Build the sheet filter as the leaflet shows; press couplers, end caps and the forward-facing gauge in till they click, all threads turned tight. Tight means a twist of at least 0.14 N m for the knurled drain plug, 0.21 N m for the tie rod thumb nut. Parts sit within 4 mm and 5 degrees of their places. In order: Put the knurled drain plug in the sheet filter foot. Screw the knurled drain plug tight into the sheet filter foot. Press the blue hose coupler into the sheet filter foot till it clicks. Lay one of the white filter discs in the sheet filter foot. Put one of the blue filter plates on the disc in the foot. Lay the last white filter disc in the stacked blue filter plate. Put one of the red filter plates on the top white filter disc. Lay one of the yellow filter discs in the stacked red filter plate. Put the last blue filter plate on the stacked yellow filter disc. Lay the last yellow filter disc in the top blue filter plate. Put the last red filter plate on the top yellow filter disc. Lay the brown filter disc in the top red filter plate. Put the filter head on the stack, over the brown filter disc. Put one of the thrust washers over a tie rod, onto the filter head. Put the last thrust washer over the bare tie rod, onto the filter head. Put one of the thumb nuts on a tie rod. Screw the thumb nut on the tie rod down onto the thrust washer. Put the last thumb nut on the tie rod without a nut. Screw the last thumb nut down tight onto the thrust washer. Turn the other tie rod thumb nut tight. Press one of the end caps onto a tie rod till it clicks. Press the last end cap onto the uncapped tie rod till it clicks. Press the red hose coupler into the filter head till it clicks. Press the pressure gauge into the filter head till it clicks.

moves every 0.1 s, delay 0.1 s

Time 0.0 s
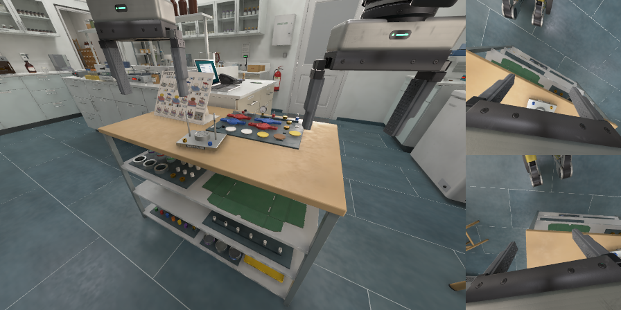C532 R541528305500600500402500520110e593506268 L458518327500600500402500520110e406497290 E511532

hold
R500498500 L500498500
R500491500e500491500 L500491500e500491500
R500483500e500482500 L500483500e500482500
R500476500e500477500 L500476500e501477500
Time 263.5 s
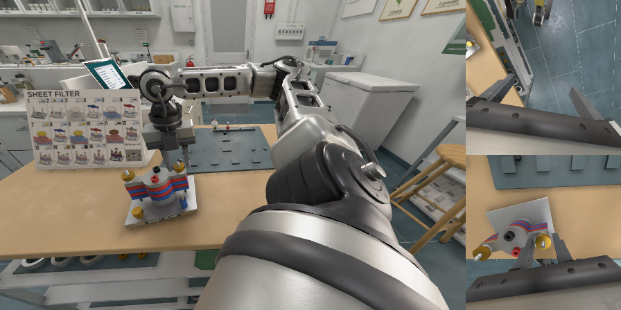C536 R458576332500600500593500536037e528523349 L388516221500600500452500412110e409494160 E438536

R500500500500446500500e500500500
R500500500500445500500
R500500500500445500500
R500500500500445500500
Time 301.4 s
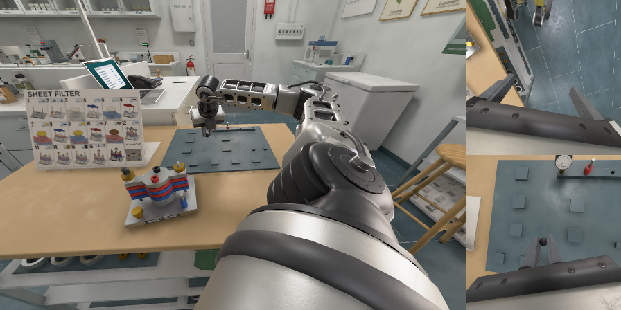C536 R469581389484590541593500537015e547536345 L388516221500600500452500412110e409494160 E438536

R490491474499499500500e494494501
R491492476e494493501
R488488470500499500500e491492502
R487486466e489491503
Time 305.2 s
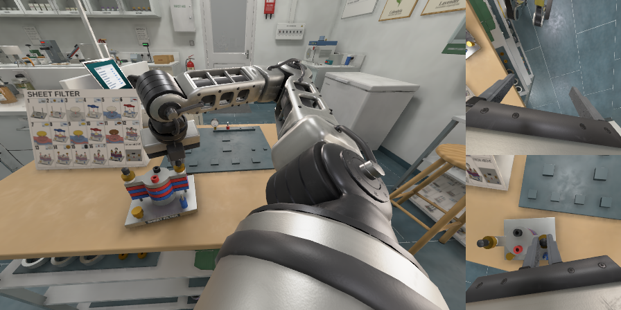C536 R458571333481590539590500543015e530524349 L388516221500600500452500412110e409494160 E438536

hold
R500500500500500500510
hold
hold
hold
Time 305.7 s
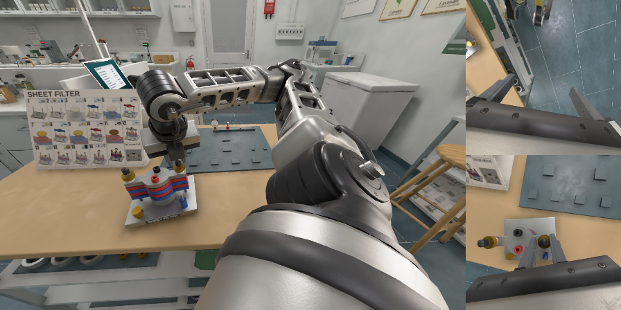C536 R458571333481590539590500543025e530524349 L388516221500600500452500412110e409494160 E438536

R500496500
R500487501501501500500
R500481508502502500500
R500483524502503500500
R499489534501503501500
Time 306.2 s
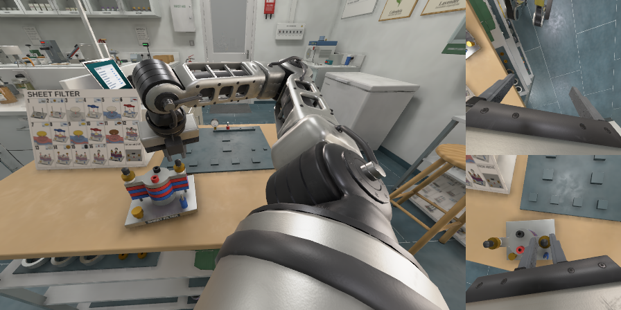C536 R458566334482590541591500541025e530523349 L388516220500600500452500412110e409494160 E438536

R499497531
R500503528501501500500
R501506534502502500500
R503507541502503501500
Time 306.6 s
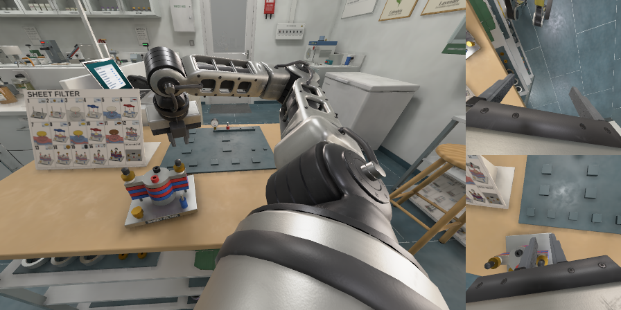C536 R457564347482589542592500539025e534526348 L388516220500600500452500412110e409494160 E438536

R506508544502503501500
R508508540502503501500
R508507530502502501500
R509507526502502501500
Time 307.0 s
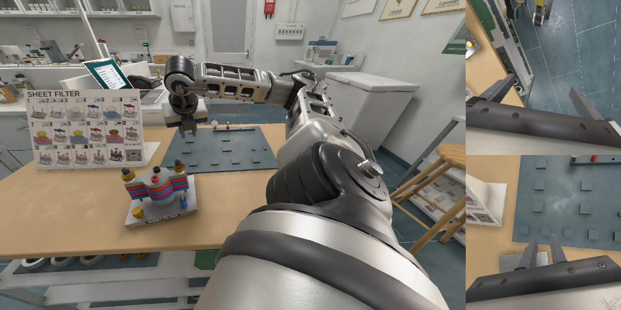C536 R460567365484588545594500535025e540530347 L388516221500600500452500412110e409494160 E438536

R513508534502502501500
R515509540502503501500
R512508533
R509506527501502500500
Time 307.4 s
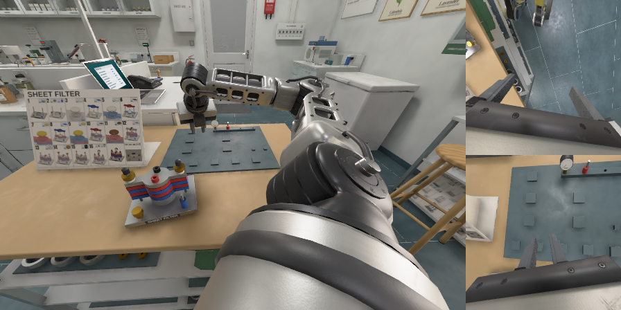C536 R465571379484586548595500531025e545534346 L388516220500600500452500412110e409494160 E438536

R511507530502502500500
R513508535502502501500
R514509537502503501500
R513508534
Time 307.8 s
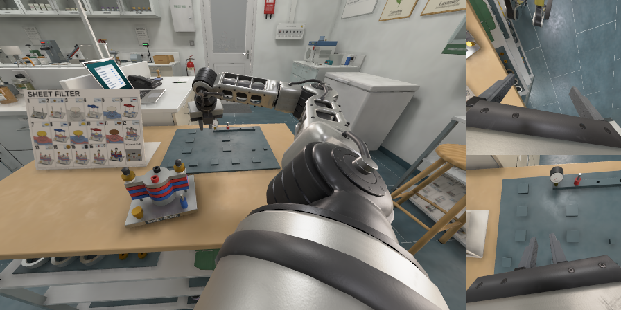C536 R470574393485585550596500529025e547535345 L388516221500600500452500412110e409494160 E438536

R511507528501502500500
R510506528502502500500
R512508536502502501500
R514509539502503501500
